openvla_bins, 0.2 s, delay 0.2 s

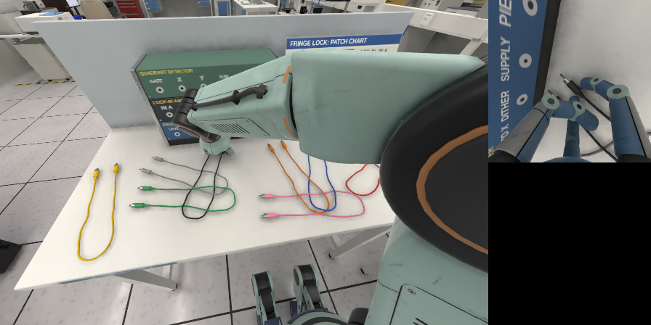R -74 -54 569, 8 16 98, -12 98 -15, 35, tips 0 28 101, 20 16 148, -16 18 147. Base. Head -9 49. Camera 1276, 0 -66 -75

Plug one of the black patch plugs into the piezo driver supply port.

127 129 130 128 128 128 33 128 128 128 125 125 127 129 122 128 128 128 128 128 128
